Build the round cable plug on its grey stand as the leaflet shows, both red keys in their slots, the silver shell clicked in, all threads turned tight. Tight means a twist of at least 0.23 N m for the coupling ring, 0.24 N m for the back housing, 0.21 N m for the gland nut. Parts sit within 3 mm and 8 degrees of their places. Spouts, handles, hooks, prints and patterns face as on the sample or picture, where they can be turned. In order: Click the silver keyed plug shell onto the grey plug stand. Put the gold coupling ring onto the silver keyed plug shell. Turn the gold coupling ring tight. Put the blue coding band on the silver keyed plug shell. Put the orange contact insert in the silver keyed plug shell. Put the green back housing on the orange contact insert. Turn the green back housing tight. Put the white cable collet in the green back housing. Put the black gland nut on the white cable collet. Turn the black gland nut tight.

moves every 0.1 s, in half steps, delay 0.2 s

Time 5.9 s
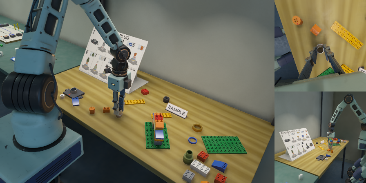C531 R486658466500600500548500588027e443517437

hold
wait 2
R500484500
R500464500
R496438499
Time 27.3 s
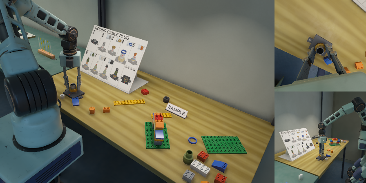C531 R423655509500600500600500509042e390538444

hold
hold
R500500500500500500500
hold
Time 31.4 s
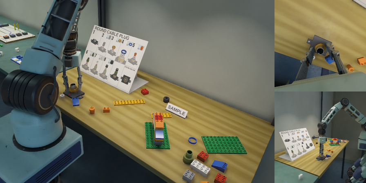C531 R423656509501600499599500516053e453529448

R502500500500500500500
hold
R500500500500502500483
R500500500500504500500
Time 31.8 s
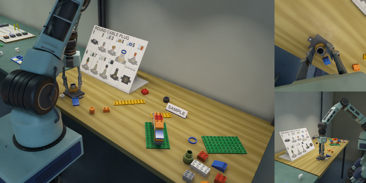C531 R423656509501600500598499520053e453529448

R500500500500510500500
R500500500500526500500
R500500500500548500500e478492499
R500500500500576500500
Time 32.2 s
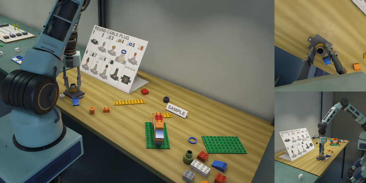C531 R422656509501600500599499514042e452529448

R500502500500596500500
R500502500500606500500
R500502500500610500500
R500502500500610500500
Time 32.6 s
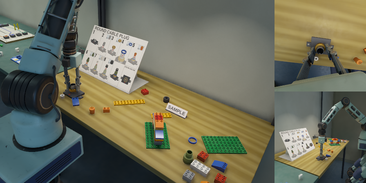C531 R423656509500600500590500456042e445526447

R500502500500610500500
R500502500500610498500e454494498
R500502500500610498500
R500502500500610500500
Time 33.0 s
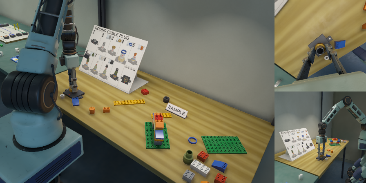C531 R423656509500600500528500404042e437525447

R500502500498610500500
R500502500498610500500
R500502500498608498500
R500502500498608498500e456504498
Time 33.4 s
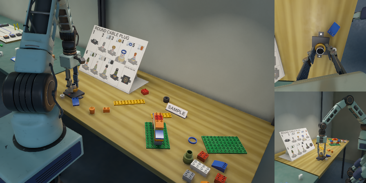C531 R423656509500600500448500414042e429524446

R500504500500610500500
R500504500500610500500
R500504500500608500500
R500504500498606500500
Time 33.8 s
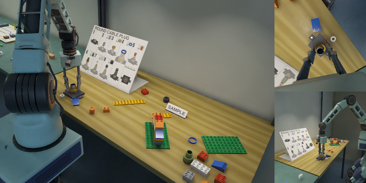C531 R423656509500600500400500490042e421525446

R500504500498610500500e456512500
R500504500498608498500
R500504500500610498500
R500504500500608498500
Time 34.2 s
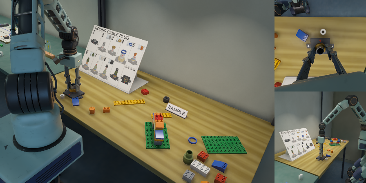C531 R423656509500600500418500558042e412527446

R500504500498608498500
R500504500498610500500
R500504500498612500500
R500504500498610498500e456522500
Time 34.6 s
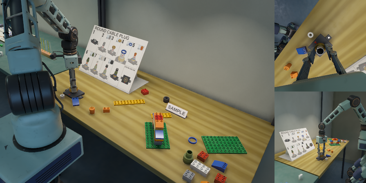C531 R423656509500600500486500599042e405529445

R500504500498610498500
R500506500498608498500
R500506500498608498500
R500506502498608500500
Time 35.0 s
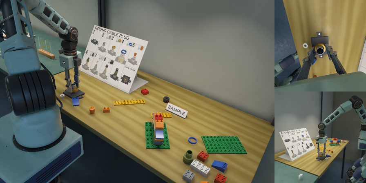C531 R423656509500600500572500570042e396533445

R500506502498600500500e466532502
R502506502498562500500
R502506502498524500500
hold
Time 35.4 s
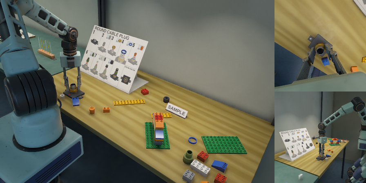C531 R423656509500600500599500513042e390538444

hold
R500500500500500500500
hold
hold
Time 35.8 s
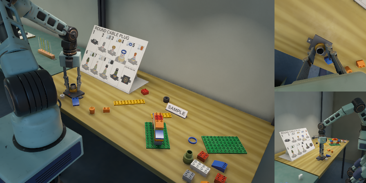C531 R423656509501600500600499507042e389539444

hold
R502504502500494500511
R502504502500488500500
R502504500500472500500
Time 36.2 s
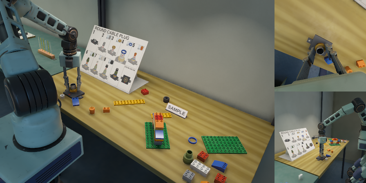C531 R423656510501600500600499509044e389539444

R500502498500452500500
R500500498500422502500
R500500500500396502500
R500498500502384500500
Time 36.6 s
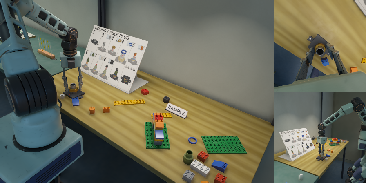C531 R423656509500600500590500544053e393536445

R498498500502384500500e532478500
R498500498500384502500
R500500500500382502500
R502498500502382500500
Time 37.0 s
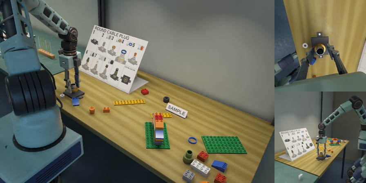C531 R423656509500600500524500597053e401531445

R500498500500382500500
R498500500500384500500
R500500500500384502500e536490503
R500500500500384502500
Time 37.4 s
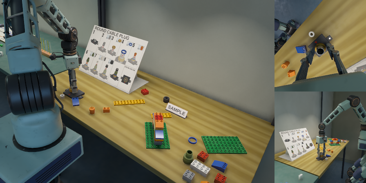C531 R423656509501600500440501580053e410527446

R500500500500384502500
R500500500500382500500
R500498500502382500500
R500498500500384502500
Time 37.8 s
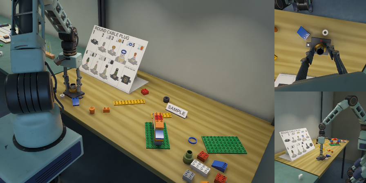C531 R423656509501600500400501505053e418526446

R502500500500382502500
R500500500500384500500
R498500498500382500500
R500500500500384500500e534500502
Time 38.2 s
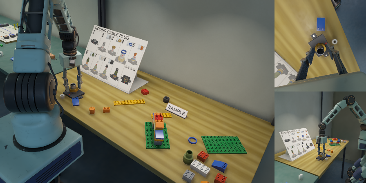C531 R423656509501600500441500419053e428525447

R502500500500384502500
R500500500500384502500
R500500500500382500500
R500500500500382500500
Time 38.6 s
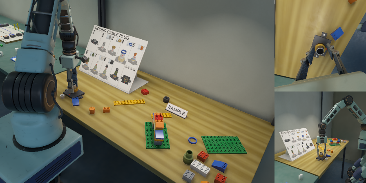C531 R423656509500600500514500401053e436525447

R500500500500382500500
R500500500500382502500e536508501
R500500498500382502500
R500500500500386500500
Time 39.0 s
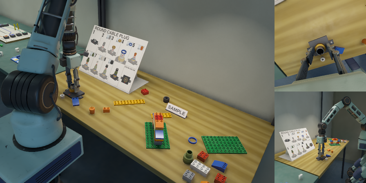C531 R423656509501600500586499449053e445527448

R500500500500392500500
R498500502500430500500
R500500500
hold
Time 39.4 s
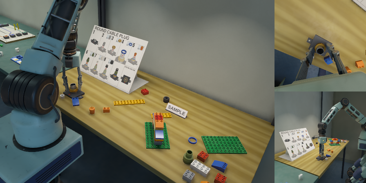C531 R422656509501600500598499520053e452529448

hold
R500500500500504502483
R500500500500510502500
R500500500500526500500
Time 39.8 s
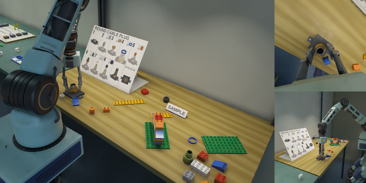C531 R422656509500600500598500519052e452529448

R500500500500548500500
R500500500500576500500
R500502500500598500500
R500502500500606500500
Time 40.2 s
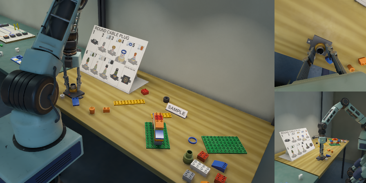C531 R423656509500600500599500483042e449528448

R500502500500610500500
R500502500500610500500e456490498
R500502500498610500500
R502502500498608500500
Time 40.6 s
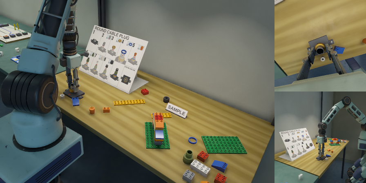C531 R423656509500600500556500417042e441525447

R502502500498604500500
R500502500498578498500
R500502500498552498500
R500502500498538500500
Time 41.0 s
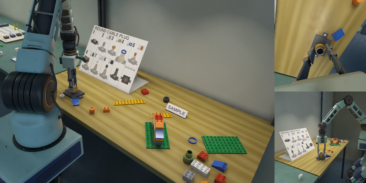C531 R423656509499600501487500401042e434524447

R502502500498536500500
R500502500498536500500
R500502500498542500500
R500502500498566500500
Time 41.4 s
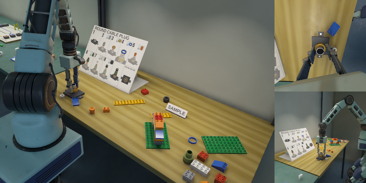C531 R423656509500600501459500409042e431524447

R500502500498592500500e462504499
R500502500498606500500
R500502500498610500500
R500502500498610500500
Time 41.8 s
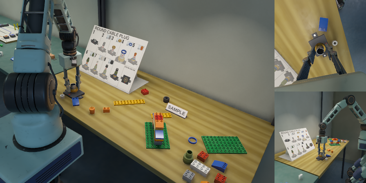C531 R423656509500600501413500451042e424524446

R500504500498608502500
R500504500498608502500
R500504500498604500500e460510499
R500504500500580500500
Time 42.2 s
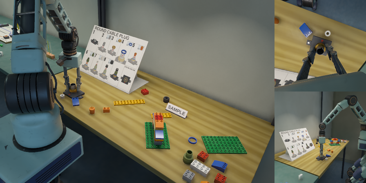C531 R423656509500600500404500529042e417526446

R500502500500552500500
R500502500500538500500
R500502500500536500500
R500502500500538500500
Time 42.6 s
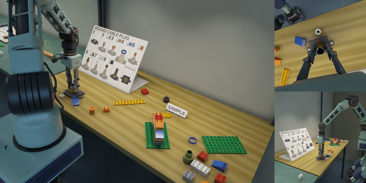C531 R423656509500600500428500569042e412527445

R500500500500496500500
hold
hold
hold
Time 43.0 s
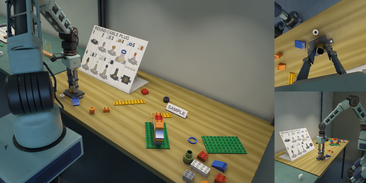C531 R423656509500600500432499574042e411527445

hold
R500500502500526500500
R500500502498550498500
R498500502498540498500
hold
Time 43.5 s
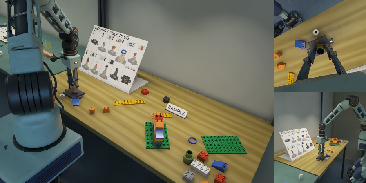C531 R423656509500600500442500581042e410528445

R498500502500508500504
hold
hold
hold
